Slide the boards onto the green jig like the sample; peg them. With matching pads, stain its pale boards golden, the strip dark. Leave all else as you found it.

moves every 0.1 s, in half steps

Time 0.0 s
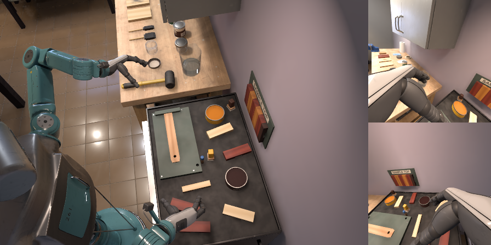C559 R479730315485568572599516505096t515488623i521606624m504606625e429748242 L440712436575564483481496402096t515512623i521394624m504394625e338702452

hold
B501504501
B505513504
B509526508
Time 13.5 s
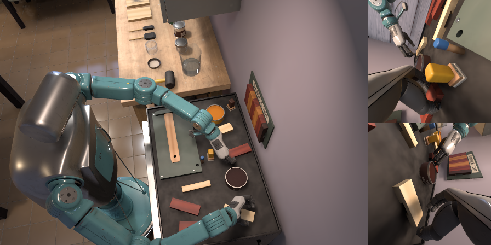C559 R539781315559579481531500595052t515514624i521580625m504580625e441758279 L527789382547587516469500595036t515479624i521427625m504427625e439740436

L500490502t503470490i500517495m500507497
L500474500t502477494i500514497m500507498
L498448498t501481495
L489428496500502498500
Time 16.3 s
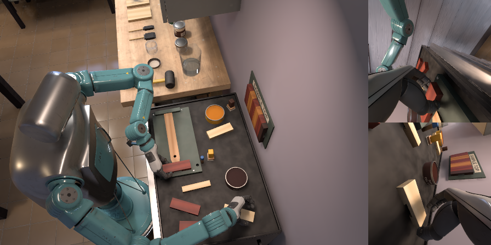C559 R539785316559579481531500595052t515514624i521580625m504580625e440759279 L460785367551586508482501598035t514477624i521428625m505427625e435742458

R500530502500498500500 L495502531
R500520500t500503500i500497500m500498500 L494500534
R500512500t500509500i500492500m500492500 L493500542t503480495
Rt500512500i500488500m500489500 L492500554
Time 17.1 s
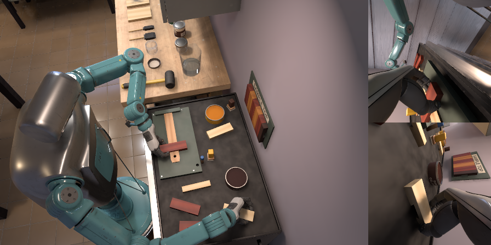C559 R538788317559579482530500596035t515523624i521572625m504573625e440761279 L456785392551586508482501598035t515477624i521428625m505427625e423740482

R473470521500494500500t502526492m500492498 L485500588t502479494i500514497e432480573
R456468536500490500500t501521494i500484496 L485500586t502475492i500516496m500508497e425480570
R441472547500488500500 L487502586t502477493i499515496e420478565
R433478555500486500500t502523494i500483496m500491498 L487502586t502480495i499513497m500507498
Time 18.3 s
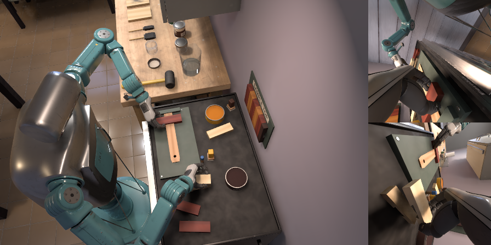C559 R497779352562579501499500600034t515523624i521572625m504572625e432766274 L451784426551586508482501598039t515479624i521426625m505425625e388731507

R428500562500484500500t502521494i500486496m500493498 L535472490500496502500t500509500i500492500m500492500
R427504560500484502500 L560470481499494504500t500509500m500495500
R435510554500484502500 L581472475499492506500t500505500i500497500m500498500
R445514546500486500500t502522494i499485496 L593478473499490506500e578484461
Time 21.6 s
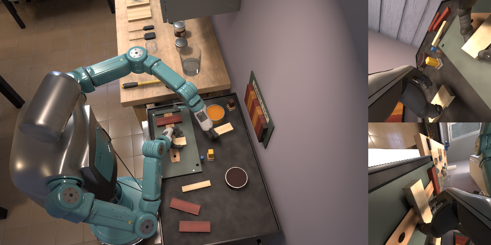C559 R473785400558581508487499599034t515522624i521571625m504572625e439777310 L509779408537592514463500593053t515487624i521419625m505419625e431729472

R487504575t503525493i500485496m500492498
R492502554t501509498i500495499m500497499
R494502534t500499500i500501500m500501500
R499504516t500499500i500501500
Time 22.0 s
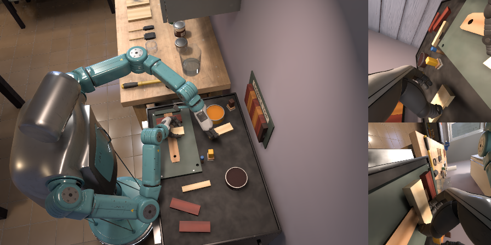C559 R471785412558581508487499599036t514521624i521571625m504572625e440776322 L509779409537592514463500593053t515487624i521419625m505419625e431729472

R499500504
R502492498t501501500i501501500m500501500
R503480491t501497500i501505500m500504500
R505466473500504500500t501492500i500510500m500509500
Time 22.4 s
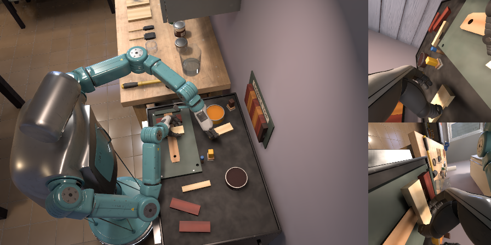C559 R471783412558581508487499599040t515519624i521574625m504574625e440775322 L509779409537592514463500593053t515487624i521419625m505419625e431729472

R510458452498508500500t500493500m500507500
R514464428498510500500t500497500i500504500m500503500
R517476414500512500500i500499500
R517486405500514500500
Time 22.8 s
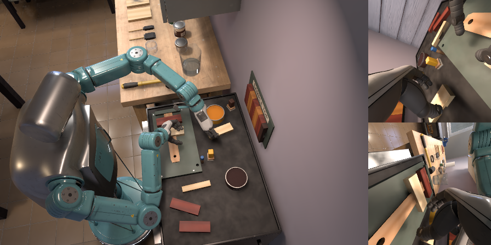C559 R473776401558581504493500600053t515513624i521582625m504581625e442773313 L509779409537592514463501593053t515487624i521419625m505419625e431729472

R516494406500514500500
R516500406498514500500
R517502405498514500500
R517504405500514500500
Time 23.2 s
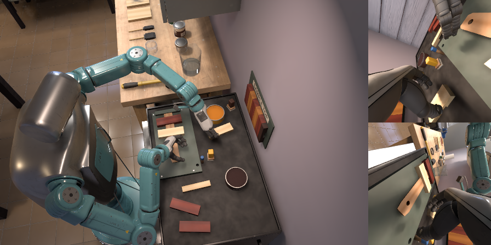C559 R477775377559581498504500600052t515513624i521580625m504580625e439773296 L509779409537592514463501593053t515487624i521419625m505419625e431729472

R517506405500514500500
R516508406498514500500
R517508405498514500500
R517508405500516500500
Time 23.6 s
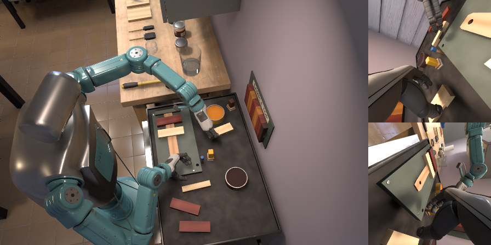C559 R481776357558581492514500599052t515513624i521580625m504580625e431771279 L509779409537592514463501593053t515487624i521419625m505419625e431729472

R517508405500516500500
R516508406498514500500
R516508406498514500500
R515508414500512500500
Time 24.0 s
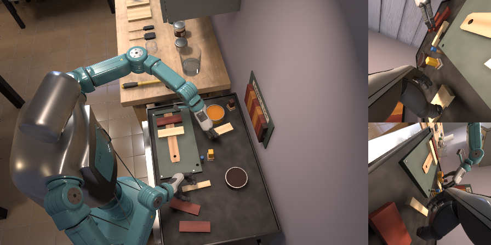C559 R484778339557581486523500597052t515513624i521580625m504580625e420765263 L509779408537592514463501593053t515487624i521419625m505419625e431729472

R513506426500510500500
R511504447498508500500
R506504468498506500500
hold
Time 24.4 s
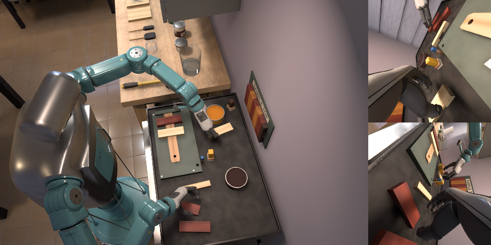C559 R486779324556581481530501595052t515513624i521580625m504580625e413759255 L509779409537592514463501593053t515487624i521419625m505419625e431729472

R502500498
hold
R500500500
hold
R500508500502500500500
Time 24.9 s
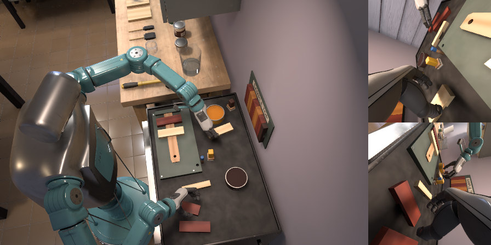C559 R486779324556581481531501595052t515513624i521580625m504580625e413759255 L509779409537592514463500593053t515487624i521419625m505419625e431729472

R500520500
R500534500
R498542500
R498538500
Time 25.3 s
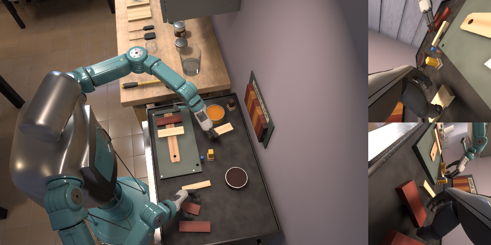C559 R486786324556581482531500595052t515513624i521580625m504580625e410761255 L509779408537592514463501593053t515487624i521419625m505419625e431729472

R500526500t500503500i500497500m500498500
R500514500t500509500i500492500m500492500
R500508500t500512500i500488500m500488500
R500504500t500507500i500493500m500492500
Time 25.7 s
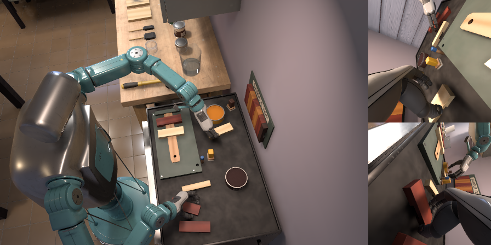C559 R486789324556581482531500595038t515520625i521573625m504573625e409762255 L509779409537592514463501593053t515487624i521419625m505419625e431729472

R500502500500500500500t501507499m501499500
R500494500500498500500t502520495i500489497m501497498
R499482506t503531490i500481495m501492497
R496470521500494500500t502528491i499482495m500491497
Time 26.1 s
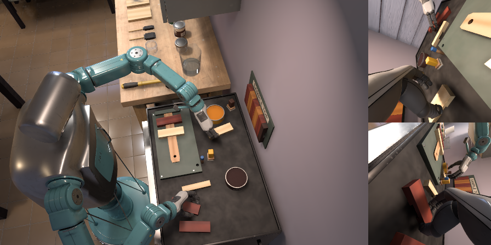C559 R486788324556581483530500595034t515523624i522572625m504573625e410762255 L509779408537592514463500593053t515487624i521419625m505419625e431729472

R491466538500488500500t502520494i499486496m500493498 L500500500
R490468555500482500500
R488474567500478500500
R486482572500478500500
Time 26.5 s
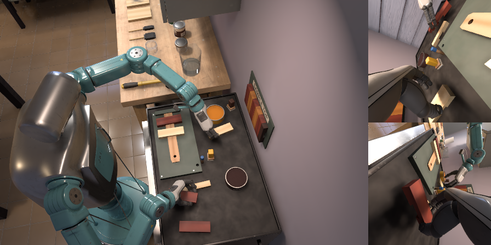C559 R484781336558581489518500598035t515523624i521572625m504573625e417764260 L509779408537592514463500593053t515487624i521419625m505419625e431729472

R485488574500478500500
R485490574502476500500
R487492574502476500500
R487498574500476500500
